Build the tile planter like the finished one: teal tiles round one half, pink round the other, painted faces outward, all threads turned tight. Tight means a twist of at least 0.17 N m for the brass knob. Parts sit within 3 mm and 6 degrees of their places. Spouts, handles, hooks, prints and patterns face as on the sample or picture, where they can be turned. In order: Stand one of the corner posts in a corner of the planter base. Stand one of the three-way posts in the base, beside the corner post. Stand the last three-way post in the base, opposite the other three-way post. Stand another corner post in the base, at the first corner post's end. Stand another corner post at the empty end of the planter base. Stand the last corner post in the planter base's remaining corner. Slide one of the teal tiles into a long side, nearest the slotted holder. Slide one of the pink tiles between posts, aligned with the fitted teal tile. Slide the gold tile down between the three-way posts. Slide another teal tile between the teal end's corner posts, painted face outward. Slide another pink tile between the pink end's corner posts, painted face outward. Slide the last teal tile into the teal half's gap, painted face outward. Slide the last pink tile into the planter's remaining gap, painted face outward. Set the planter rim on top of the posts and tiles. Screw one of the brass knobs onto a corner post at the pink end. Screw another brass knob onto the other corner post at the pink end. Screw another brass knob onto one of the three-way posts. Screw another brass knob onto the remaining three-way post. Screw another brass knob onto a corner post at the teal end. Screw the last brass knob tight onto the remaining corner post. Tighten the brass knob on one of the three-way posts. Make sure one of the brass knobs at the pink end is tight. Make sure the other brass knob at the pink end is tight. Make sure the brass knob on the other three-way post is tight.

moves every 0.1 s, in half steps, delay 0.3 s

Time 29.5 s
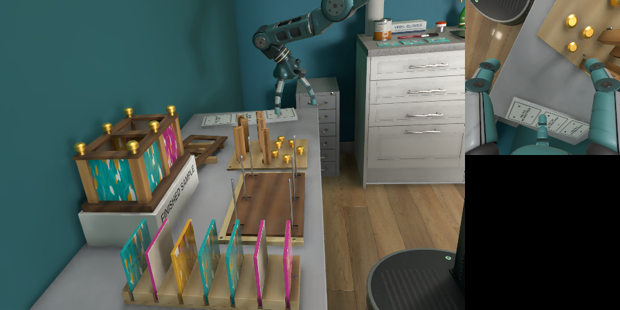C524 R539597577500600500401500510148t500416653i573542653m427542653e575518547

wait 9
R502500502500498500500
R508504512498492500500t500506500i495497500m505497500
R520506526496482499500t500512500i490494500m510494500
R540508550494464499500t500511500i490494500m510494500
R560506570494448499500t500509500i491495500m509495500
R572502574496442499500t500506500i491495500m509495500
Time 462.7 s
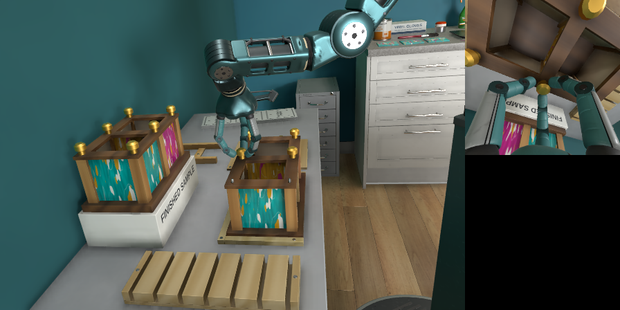C524 R495589464500600500473500404027t500478652i518511651m481511652e555526457

R502500500500384502500i502501501
R502498502500382502500i502501501m499501500
R502498502500384500500t500499501
R502500502500384500500t500504501i497498501m504498501
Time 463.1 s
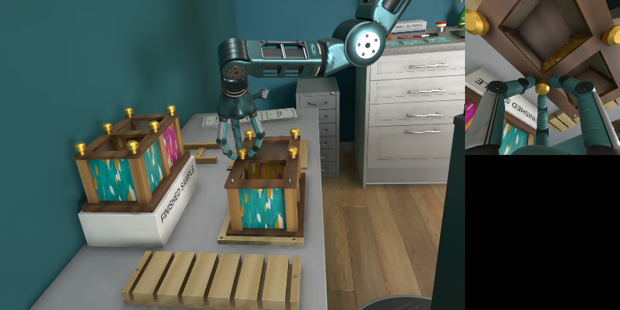C524 R494589463501600499525499403029t500476652i519511651m480512652e562532457

R500502502500384502500m504498500
R500500502502434502500t500505500i496498500m504498500
R500500502502520502500t500503498i496498498m504498498
R502500498500588500500t500507497i492495496m508495496
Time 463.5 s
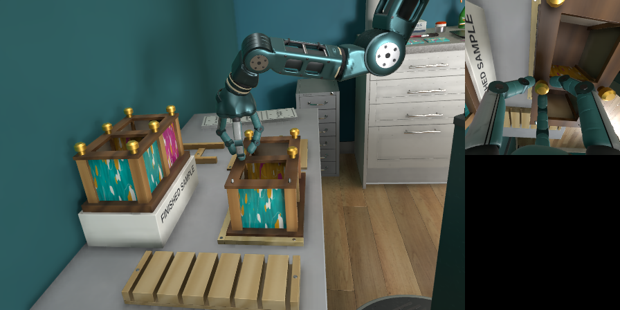C524 R495589463501600499588499453028t500478653i519511653m481511653e574539461

R500500500500614500500
R498500500500618500500t500509497i491495496m510494496
R498498500500618500500t500511496i489494495m513492494
R500498500500618500500t500505498i494497497m506496497
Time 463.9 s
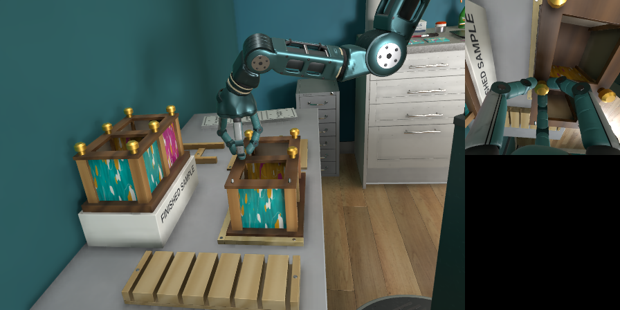C524 R495589463500600499578499437021t500480652i515509651m483510652e574539461

R500498500500618500500t500499500i500500499m499500500
R500498502502568498500i501501500m499501500
R500500502500480498500t500498500i502501500m498501500
R500500500500410500500t500497500i501501500
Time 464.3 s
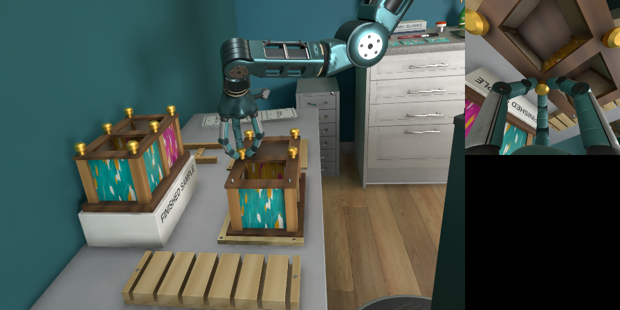C524 R495589463499600499505499400021t500481652i515509652m483510652e563532457

R502500500500384500500t500497500i501501500m498501500
R502498500500382500500
R502500502500384500500i502501500
R500500502500384502500t500505500i497499500m504498500
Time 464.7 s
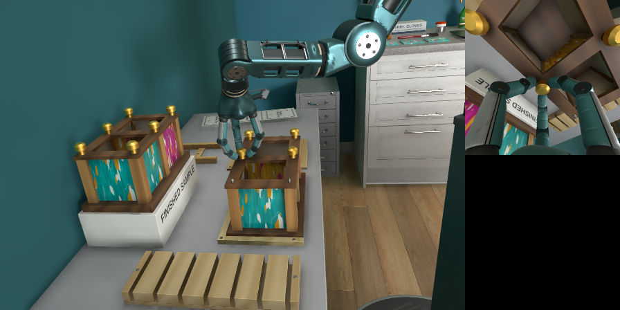C524 R494589463500600500525500403026t500478652i518510652m481511652e562532457

R500502502500384500500t500506498i493496497m507496497
R500500502500432502500t500501500i499500500m501499500
R502500500500520502500t500502500i499500500m502499500
R502500500500588500500t500507497i493496497m508495496
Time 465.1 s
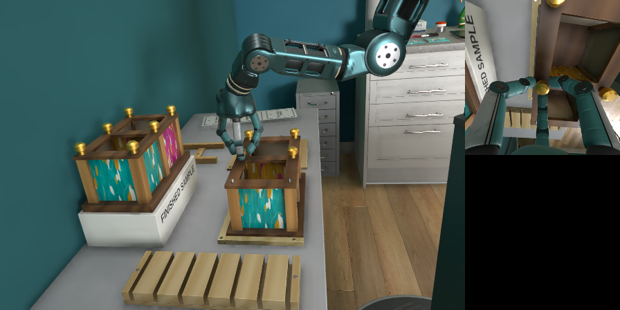C524 R494589463501600500588499453025t500479652i518510652m482510652e574539461

R500500500500614500500t500513495i486492493m515491492
R498500500502618500500t500515493i484491491m517490490
R498498500502618500500t500513494i487492493m516491492
R500498502500618500500t500506497i493496496m508495496
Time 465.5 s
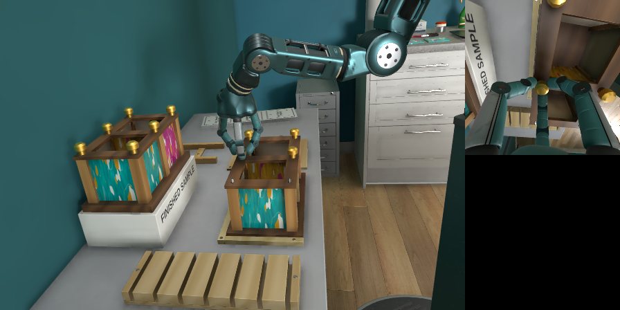C524 R495589463500600499578499437021t500480652i515509651m484509652e574539461

R500498502500618500500t500499500i500500501m499500500
Rt500499500i501501500
R500498502500480498500t500498500i501501500m499501500
R500500502498410498500t500498500i501501499m498501500
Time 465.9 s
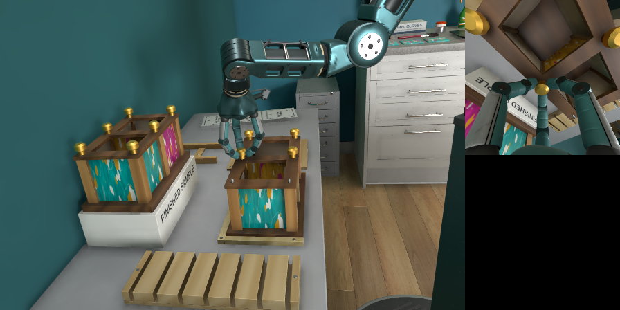C524 R495589463499600499506499400020t500481652i515509651m484509652e563532457

R502500500500384500500t500497500i501501499
R502500500500382502500m498501500
R502500500500382500500
R500500502500384500500t500504500i499499501m503498500
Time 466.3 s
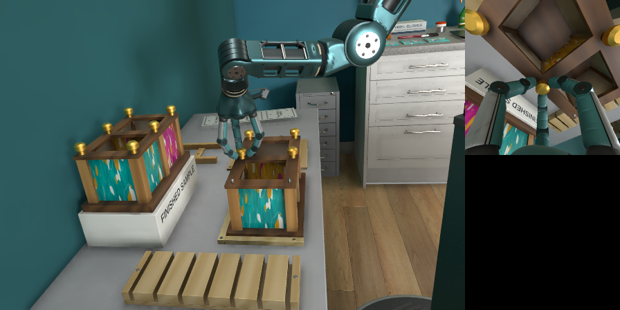C524 R494589463501600500525499403025t500478652i518510651m482511652e562532457

R500502502500384500500
R500500502500434502500t500504500i498499501
R502500502500522502500t500501500i499500500
R502500500500588500500t500505498i493496497m508495496
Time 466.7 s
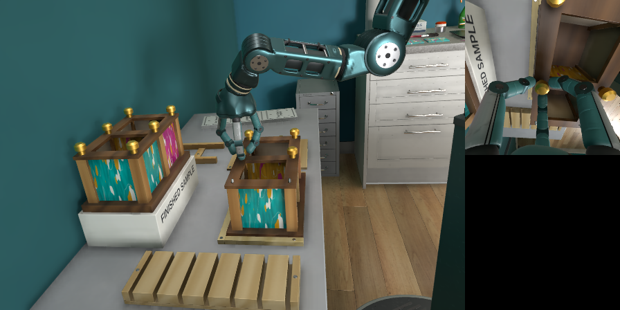C524 R495589463501600500588499453025t500479652i518510651m482511652e574539461

R500500498500614500500t500509496i489494494m513493493
R498500500502618500500t500510495
R498498500502618500500t500512495i489493494m514492493
R498498502500618500500t500506498i494497498m507496497
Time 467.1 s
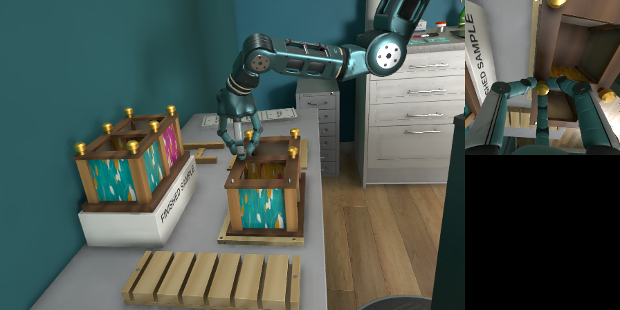C524 R495589463500600499578499437021t500480652i515509651m483510652e574539461

R498498502500618500500t500499500i500500501m500500501
R500498502500592500500t500498500i501501500m499501500
R500498502500548498500t500498500i501501500m498501500
Rt500497500i501501499m498501499
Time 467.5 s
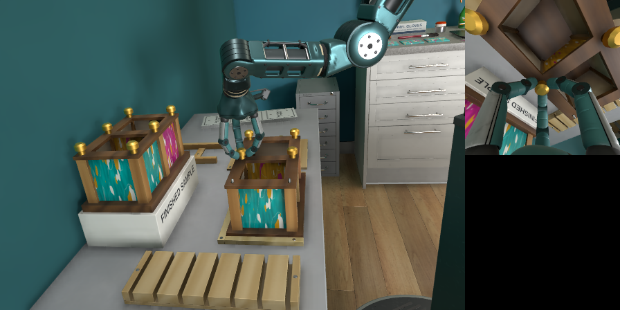C524 R495589463500600499505499400020t500481652i515509651m484509652e563532457

Rt500497500i501501499
R500500500500500500500
hold
hold
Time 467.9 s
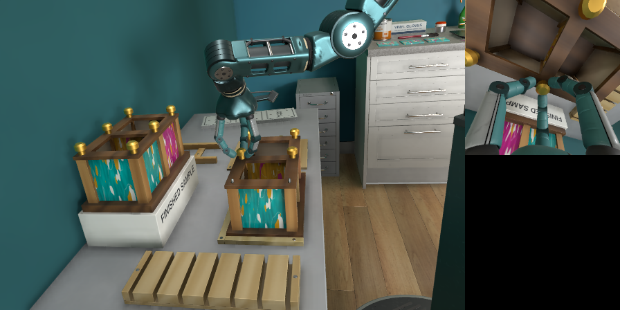C524 R494589463500600500474500404026t500478652i518510652m481511652e555526457

R500500498498454500500
R500500498498406500500
R504502501500384500500
R504500501500384502500i501501501m499501500
